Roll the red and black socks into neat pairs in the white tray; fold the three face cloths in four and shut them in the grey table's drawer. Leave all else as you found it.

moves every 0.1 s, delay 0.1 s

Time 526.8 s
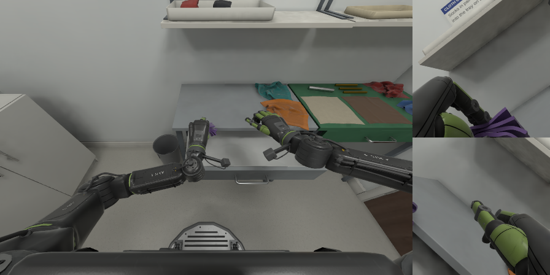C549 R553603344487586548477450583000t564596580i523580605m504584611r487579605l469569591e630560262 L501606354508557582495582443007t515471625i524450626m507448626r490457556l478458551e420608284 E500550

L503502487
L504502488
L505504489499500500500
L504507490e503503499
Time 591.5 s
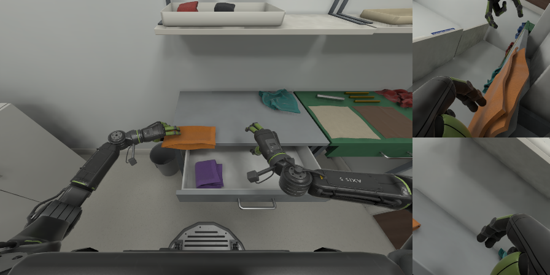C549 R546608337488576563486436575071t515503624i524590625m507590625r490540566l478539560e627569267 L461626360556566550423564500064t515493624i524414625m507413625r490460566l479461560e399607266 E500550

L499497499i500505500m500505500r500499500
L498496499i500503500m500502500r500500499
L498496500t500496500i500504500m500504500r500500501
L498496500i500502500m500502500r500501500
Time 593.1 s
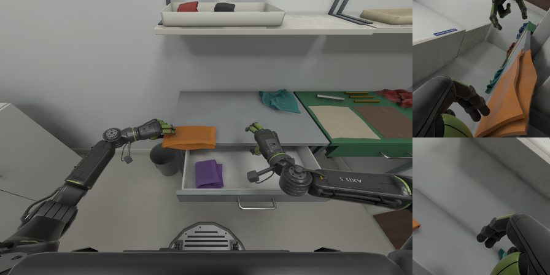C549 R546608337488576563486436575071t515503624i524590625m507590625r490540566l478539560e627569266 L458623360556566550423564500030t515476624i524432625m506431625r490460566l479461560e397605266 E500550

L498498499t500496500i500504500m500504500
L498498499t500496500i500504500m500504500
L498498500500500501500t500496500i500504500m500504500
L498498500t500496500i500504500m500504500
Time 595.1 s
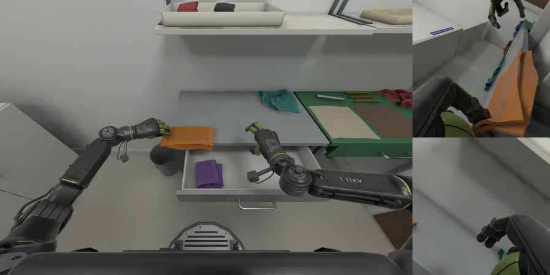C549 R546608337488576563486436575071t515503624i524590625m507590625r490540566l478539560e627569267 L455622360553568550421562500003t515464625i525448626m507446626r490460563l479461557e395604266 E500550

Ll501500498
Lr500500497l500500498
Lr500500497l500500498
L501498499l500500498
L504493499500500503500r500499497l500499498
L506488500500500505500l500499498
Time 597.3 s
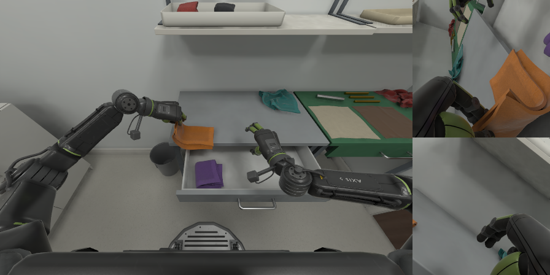C550 R546608337488576563486436575071t515503624i524590625m507590625r490540566l478539560e627569266 L473603359505586550400504503002t515464626i525448626m507446626r490457556l478458551e396582288 E500550

L515494498500501512500
L516495498500501512500
L516496499501501512500
L516497499501501511500
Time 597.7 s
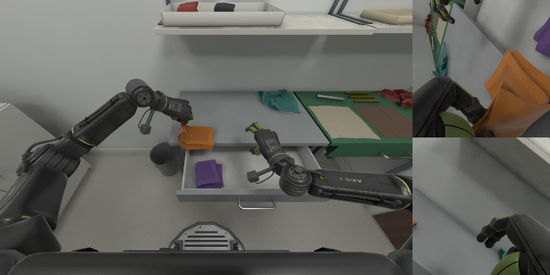C550 R546608337488576563486436575071t515503624i524590625m507590625r490540566l478539560e627569266 L479601359492586550401488504002t516464626i525448626m507446626r490457556l478458551e404578296 E500550

L516498499500501511500
L516499498500501511500
L515500498501501511500
L515501499501501510500
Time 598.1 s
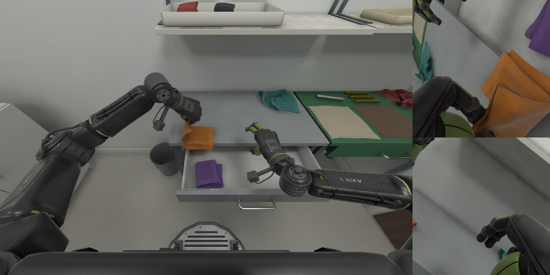C550 R546608337488576563486436575071t515503624i524590625m507590625r490540566l478539560e627569266 L485601359478583551404471505002t516464626i525448626m507446626r490457556l478458551e413574303 E500550

L515503499501501510500
L515504499501501510500
L514505498501501509500
L514505499501501508500
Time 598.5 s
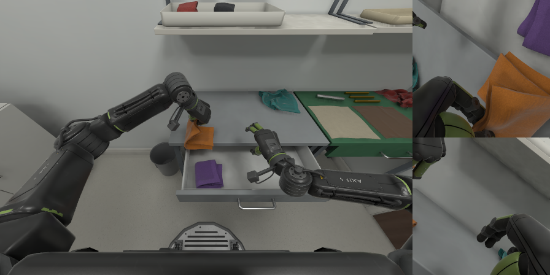C550 R546608337488576563486436575071t515503624i524590625m507590625r490540566l478539560e627569266 L491602359466578553410457506002t516464626i525448626m507446626r490457556l478458551e422572308 E500550

L513506498500501508500
L513507499501501509500
L513508499501501509500
L513508498501501508500
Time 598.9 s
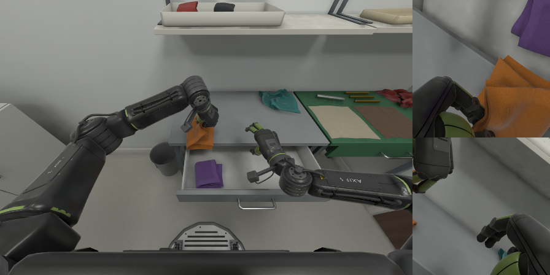C550 R546608337488576563486436575071t515503624i524590625m507590625r490540566l478539560e627569266 L498606359456572554417444507002t516464626i525448626m507446626r490457556l478458551e431570311 E500550

L512508498501501508500
L511509499501501508500
L510510499501502507500
L509511498501502507500
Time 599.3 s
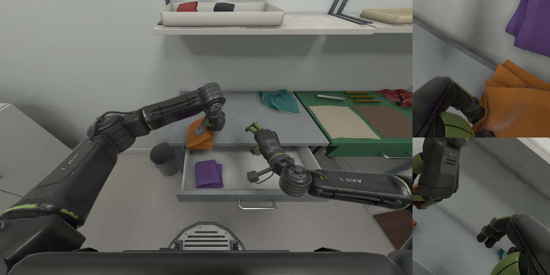C550 R546608336488576563486436575071t515503624i524590625m507590625r490540566l478539560e627569266 L502610359449566555424436507002t516465626i525448626m507446626r490457556l478458551e440570312 E500550

L508512498500502506500
L506511499500501505500
L503506499
hold
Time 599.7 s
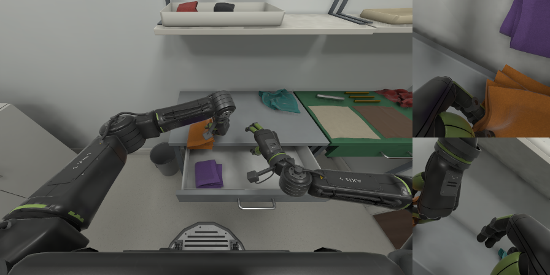C550 R546608336488576563486436575071t515503624i524590625m507590625r490540566l478539560e627569266 L505615359445561557430429509002t516465626i525448626m507446626r490457556l478458551e446571312 E500550

hold
hold
hold
hold
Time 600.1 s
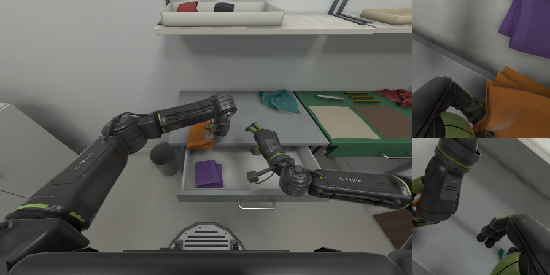C550 R546608337488576563486436575071t515503624i524590625m507590625r490540566l478539560e627569266 L505615359445561557430429509002t516465626i525448626m507446626r490457556l478458551e445571312 E500550

hold
L498499499
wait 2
L499502499
L499504498
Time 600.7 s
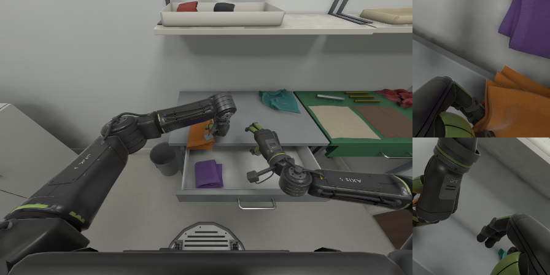C550 R546608337488576563486436575071t515503624i524590625m507590625r490540566l478539560e627569266 L505616358445561557430429509002t516465626i525448626m507446626r490457556l478458551e445571312 E500550

L499506498500499500500
L499506498
L499505498
L498503498
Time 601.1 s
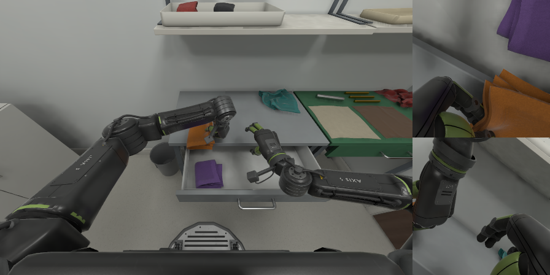C550 R546608337488576563486436575071t515503624i524590625m507590625r490540566l478539560e627569266 L505618358445562556430429508002t516465626i525448626m507446626r490457556l478458551e445573312 E500550

L498501499501499500500
hold
L500499499500500500500
hold
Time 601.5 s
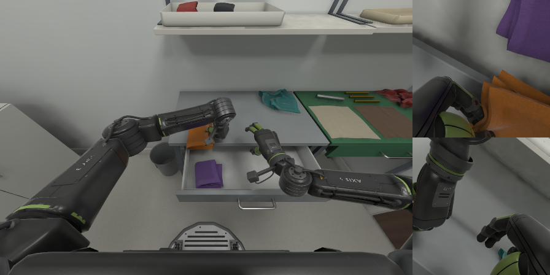C550 R546608337488576563486436575071t515503624i524590625m507590625r490540566l478539560e627569266 L505619358444561556430429507002t516465626i525448626m507446626r490457556l478458551e445573311 E500550

L499499499
hold
Lm499509496
L497498499t500484495i498506498m499506497r500501502l500501501
L495496499t500493497i499499499m500500498r500501504l500501503
L495495499t499500498i500492500m500495499r501503507l501503506
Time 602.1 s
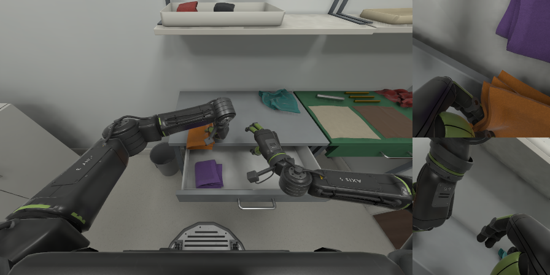C550 R546608337488576563486436575071t515503624i524590625m507590625r490540566l478539560e627569266 L504618358444561556430429507003t516465626i525447626m506446626r490458558l478459552e444573311 E500550

L496496499i499494499r500502508l501502507
L497496499t499503499i499492499m500494500
L498496499t499505500i499493499m500493500
L500497498t500505500i500495500m500495500l500500501
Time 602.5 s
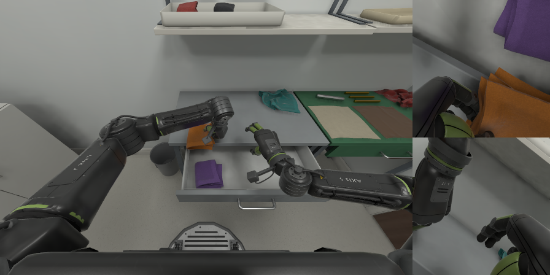C550 R546608337488576563486436575071t515503624i524590625m507590625r490540566l478539560e627569266 L503617358444561556430429507011t515466624i524440625m506440625r490460565l479461559e443572312 E500550

L502497498t500505500i500496500m500496500r500500501
L505497498
L506497499t500504500i500497500m500497500
L507497499
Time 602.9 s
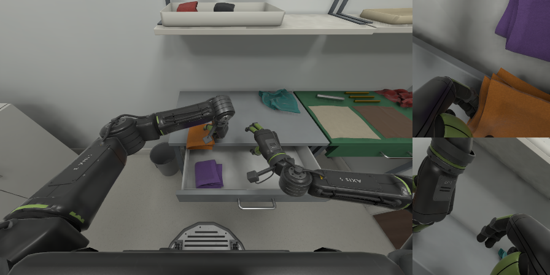C550 R546608337488576563486436575071t515503624i524590625m507590625r490540566l478539560e627569266 L505616357444561556430429507022t515471624i524435625m506435625r490460566l478461559e445572312 E500550

L508497498t500504500i500496500m500496500
L509496498500500499500
L509496498500499498500t500504500i500496500m500496500
L509495498500498497500
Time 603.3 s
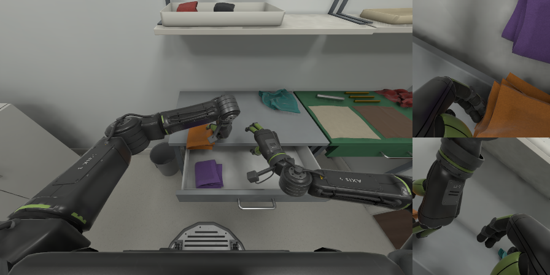C550 R546608337488576563486436575071t515503624i524590625m507590625r490540566l478539560e627569266 L508615357445562556429430507030t515475624i524431625m506431625r490460566l478461559e448572312 E500550

L508494498500498497500t500504500i500496500m500496500
L505491498500497496500
L501489497499497494500t500503500
L499488497499497494500
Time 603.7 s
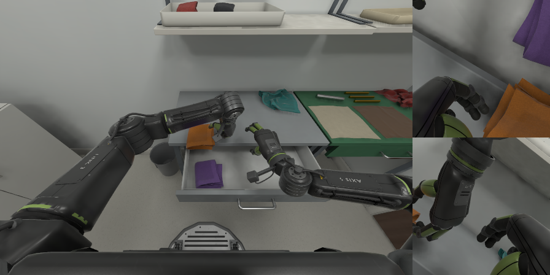C550 R546608337488576563486436575071t515503624i524590625m507590625r490540566l478539560e627569266 L512613356446565553425434505038t515479624i524427625m506427625r490460566l478461559e449571312 E500550

L498488497499497494500i500499500m500499500e493496501
L499487497499497494500e493495501
L499487498499498494500t501501500
L499488497499498494500
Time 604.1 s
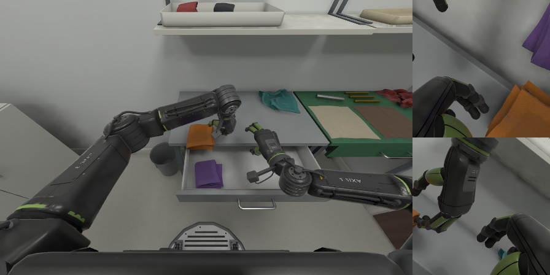C550 R546608337488576563486436575071t515503624i524590625m507590625r490540566l478539560e627569266 L512608355450571550419441503040t514480624i524426625m506426625r490460566l478461559e446570312 E500550

L498488497499498494500i500499500m500499500
L498488497499498494500
L498488498500497495500
L499493498500498497500
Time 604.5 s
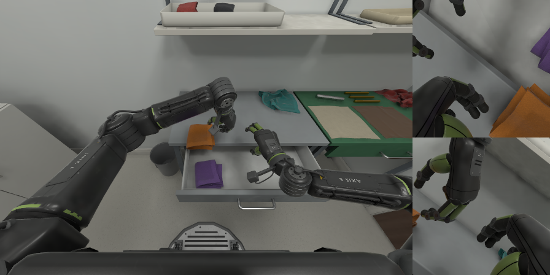C550 R546608337488576563486436575071t515503624i524590625m507590625r490540566l478539560e627569266 L511603354455576547414449500041t515481624i524425625m506425625r490460566l478461559e443569312 E500550

hold
L499499499
hold
L498498500500500499500t500502500i500499500m500499500
L494495500500500493500
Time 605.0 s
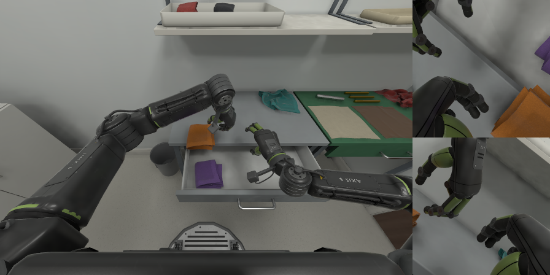C550 R546608337488576563486436575071t515503624i524590625m507590625r490540566l478539560e627569266 L511602354456576547413450500041t515481624i524425625m506425625r490460566l478461559e443569312 E500550

L489492500500499487500i500499500m500499500
L483490501500498485500i500499500m500499500
L480491501499497485500t500502500i500498500m500498500
L479492500499496485500
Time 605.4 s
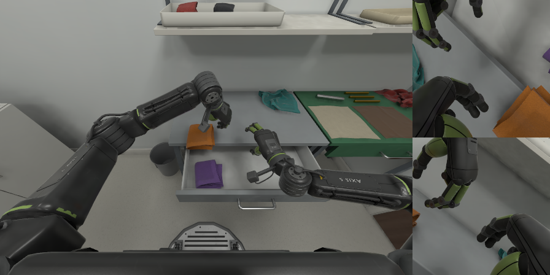C550 R546608337488576563486436575071t515503624i524590625m507590625r490540566l478539560e627569266 L507600355469583546406466498044t515483624i524423625m507423625r490460566l478461559e431574310 E500550

L479494499499496485500t500502500i500498500m500498500
L479495499498495485500
L478496500498494486500t500502500i500498500m500498500
L478497500498493487500
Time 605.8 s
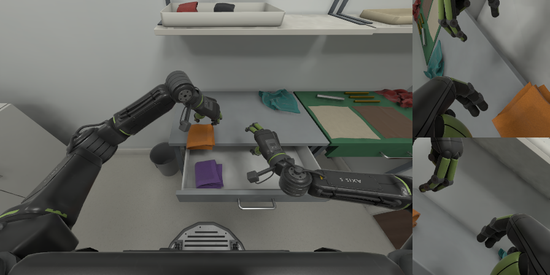C550 R546608337488576563486436575071t515503624i524590625m507590625r490540566l478539560e627569266 L499598355486590542401488492048t515485624i524421625m507421625r490460566l478461559e418580304 E500550

R498499499 L478497499498491488500t500502500i500498500
R494499499500501500500 L477498499497490488500m500499500
R488499499 L478498499497490489500t500502500i500498500m500499500
R485499500501501500500e490506518 L478498499498490490500m500499500
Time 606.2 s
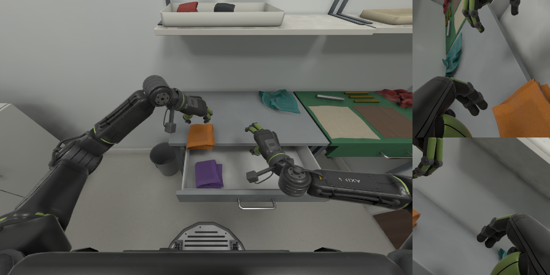C549 R545608337489577563487436575071t515503624i524590625m507590625r490540566l478539560e625570269 L490597355497593538403506478052t515487624i524419625m507420625r490460566l478461559e408584297 E500550

R485499500501501500500e489506518 L479498498498490490500t500502500m500498500
R486499500 L479499498498489490500
R486499500500501500500 L479498498498489490500t500502500i500498500m500498500
R486500500501502500500 L479498498498489491500
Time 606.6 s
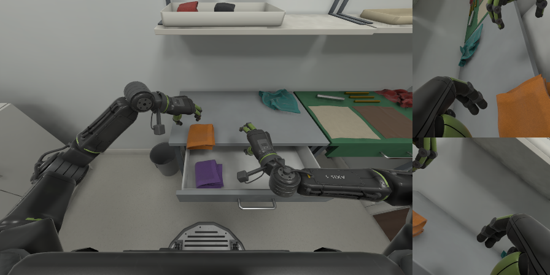C550 R539608337489576564488435575071t515503624i524590625m507590625r490540566l478539560e621573276 L481596354506593535409519463055t515488624i524418625m507418625r490460566l478461559e400588289 E500550

R486500499 L479499497499489491500t500502500i500498500m500498500
R486500499 L479500497499489492500
R486500500501501500500 L479499497499489492500t500502500i500498500m500498500
R486500500 L480499496500489492500
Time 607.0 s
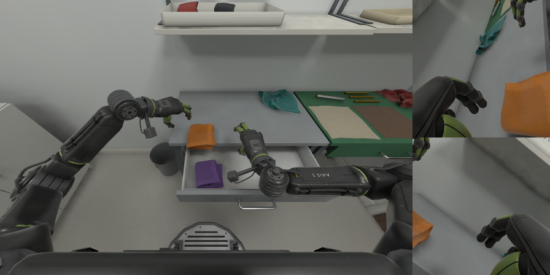C549 R532608337491575565490434575071t515503624i524590625m507590625r490540566l478539560e615578281 L471596353513593535421531446060t515490624i524416625m507416625r490460566l478461559e394590280 E500550

R486500500i500501500m500501500 L480500495500488493500t500502500i500498500m500498500
R486500500501501500500 L480500495500488493500
R487501500e485507512 L480500495500488493500t500502500i500498500m500498500
R487501500e485506511 L481500494500487493500
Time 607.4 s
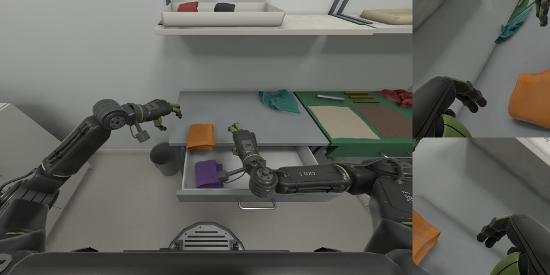C549 R527609337491575566490433574072t515503624i524590625m507590625r490540566l478539560e609581286 L464597352517591537434538435063t515492624i524414625m507414625r490460566l478461559e388591270 E500550

R487501500500501500500e485506511 L481500493500487493500t500502500i500498500m500498500
R486501500501501500500 L481500492501487494500
R486501500501501500500t500499500i500501500 L481501492501487494500t500503500i500498500m500498500
R487502500 L482501493501487494500
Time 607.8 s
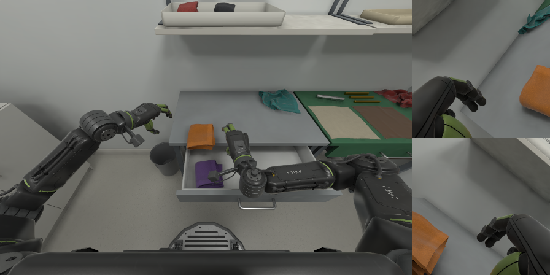C549 R521610338492574567491433574072t515503624i524590625m507591625r490540566l478539560e603585291 L456597349518589541452544424067t515494624i524412625m507412625r490460566l478461559e384593261 E500550

R487501500501501501500 L483501493500487495500e495502482
R488501501 L490500495500492497500
R487502501501500500500
R488503501501500500500
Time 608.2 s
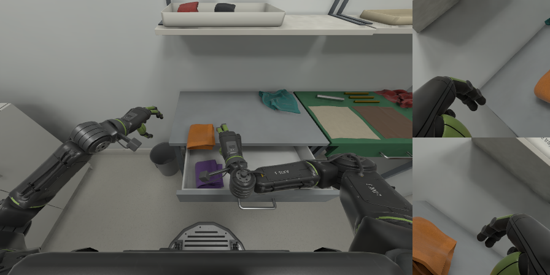C549 R515611339493573568493432573073t515503624i524591625m507591625r490540566l478539560e597588293 L450598347518588544467548418070t515496624i524411625m507411625r490460566l478461559e383594256 E500550

R488503501501500500500t500499500m500501500e487504507
R488504501501500500500
R488504501501500500500
R488505501501500500500
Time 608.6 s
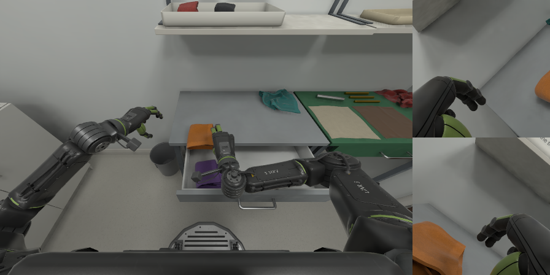C549 R510612339493572569492431572074t515502624i524591625m507591625r490540566l478539560e591590296 L450597347518588544467547418070t515496624i524411625m507411625r490460566l478461559e383593256 E500550

R489505502502500500500i500501500m500501500
R489506502
R490507502501500501500t500499500i500501500m500501500
R490507502501500501500
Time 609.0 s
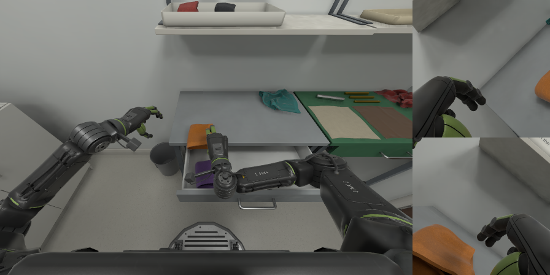C549 R504615341493571570492430571075t515502624i524592625m507592625r490540566l478539560e586593296 L450597347518588544467547418070t515496624i524411625m507411625r490460566l478461559e383594256 E500550

R491508503502500500500t500499500i500501500m500501500e490503502
R493509504t500499500e492502502
R495509505502499500500t500498500i500502500m500502500e494502501
R496510504
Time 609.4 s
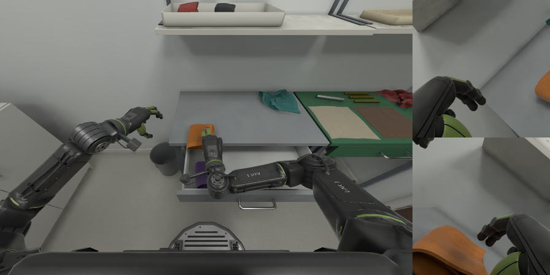C549 R501619343493570571493428569077t515501624i524593625m507593625r490540566l478539560e582595297 L450598347518588544467547418070t515496624i524411625m507411625r490460566l478461559e383594256 E500550

R498510505502500501500t500498500i500503500m500503500
R498511506
R499510507502500500500t500498500i500502500m500502500
R500506509
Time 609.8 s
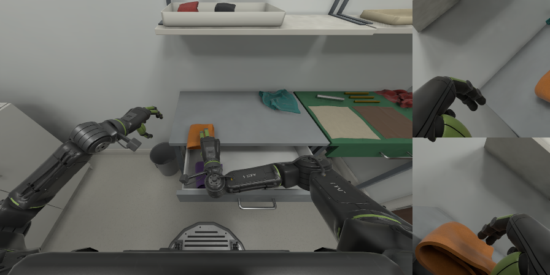C549 R499624345492568573493426567082t515498624i524596625m507596625r490540566l478539560e581597296 L450598347518588544467547418070t515496624i524411625m507411625r490460566l478461559e383594256 E500550

R500503511i500501500m499501500
R500501512t500499500
R501499512500500501500t500501500
R501498510t500501500e499495504
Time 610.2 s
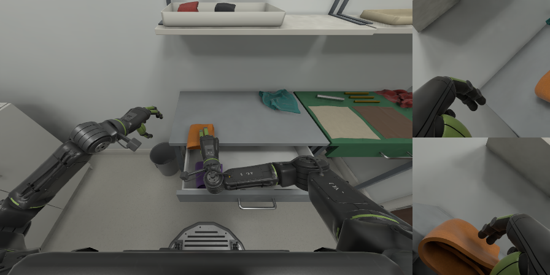C549 R499626350492567574493426567085t515497624i524597625m506597625r490540566l478539560e580596297 L450598347518588544467547418070t515496624i524411625m507411625r490460566l478461559e383594256 E500550

R501498506i499498500m500499500
R501497502t500505501i499496501m500497500r500500499
R502496499t500504500i500495500m500495500r499500500
R502495497t500505500i500497500m500498500r500500499
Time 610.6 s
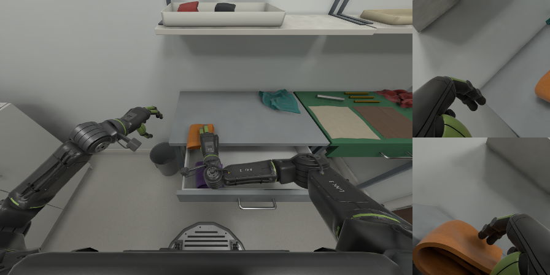C550 R499625353492567574493426567080t515500625i523594626m506595625r490540566l478539560e580595298 L450598347518588544467547418070t515496624i524411625m507411625r490460566l478461559e383594256 E500550

R501495497i500497500m500496500r500500501
R501496498t500501500m500498500
R501496498t500506500i500496500m500495500r500500499l501501499
R501496497t500501500i500499500m500499500r500501500l501500500
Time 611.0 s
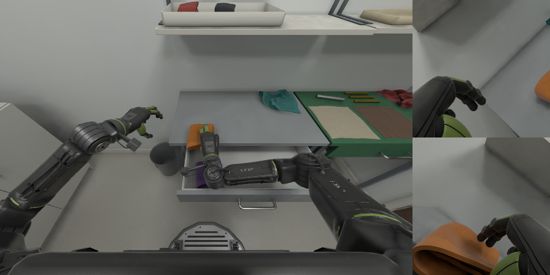C549 R499624352492567574493426567073t515503624i524590626m506591625r490540566l478539560e580595298 L450598347518588544467547418070t515496624i524411625m507411625r490460566l478461559e383594256 E500550

R501496497t500506500i500498500m500497500r500500499l500500499
R501496497t500503500i500496500m501495500r500500501l500500501
R501496498i500498500m500498500r500500499l500501500
R501496498t500503500i500496500m500496500r500500501l500500501
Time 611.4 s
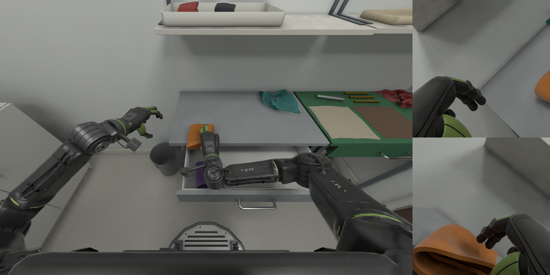C549 R499623351492567574493426567063t515508625i524586625m506586625r490540566l479539559e581594298 L450598347518588544467547418070t515496624i524411625m507411625r490460566l478461559e383594256 E500550

R501496497t500502500i500499500m500499500r499500500
R501496497t500507500i500497500m500496500r500500499l500500499
R501496498t500504500i500495500m500495500r501500500l501500500
R501497498t500504500m500495500r501500500
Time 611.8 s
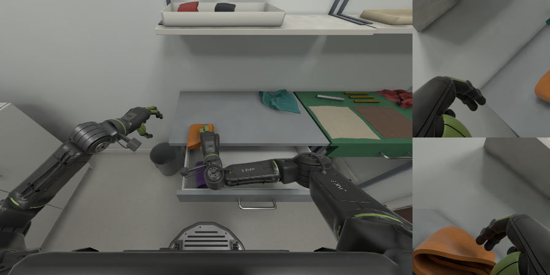C549 R499622351492567574493426567056t515512625i523584625m506584625r490540565l478539559e581594298 L450598347518588544467547418070t515496624i524411625m507411625r490460566l478461559e383594256 E500550

R501497498t500504500i500495500m500495500r500500501
R502497497i500495500m500495500
Rt500503500i500495500
Rt500503500i500498500m500498500r500500499
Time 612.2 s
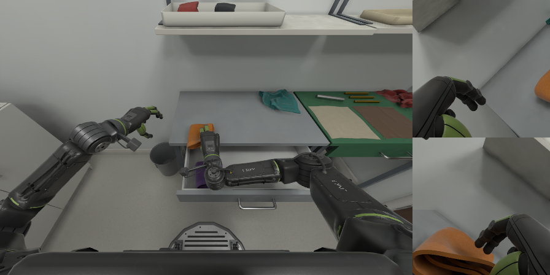C549 R499621350492567574493426567046t515517625i523578625m506577625r490540566l479539560e581594298 L450598347518588544467547418070t515496624i524411625m507411625r490460566l478461559e383594256 E500550

Rt500499500r500500499
Rt500505499i500497499m500497499l500500499
Rt500501500i500499500m500499500r500500501l499500500
Rl499500500
Rl500500501
Rt500499500l501500500 L502499499
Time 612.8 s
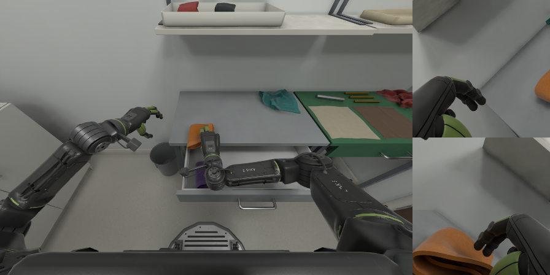C549 R499621350492567574493426567041t515519625i524575625m506575625r490540567l478539560e581594298 L450598347518588544467547418070t515496624i524411625m507411625r490460566l478461559e383594256 E500550

L503499499
Rr500500499
hold
hold
R501498498t500503500i500498500m500499500
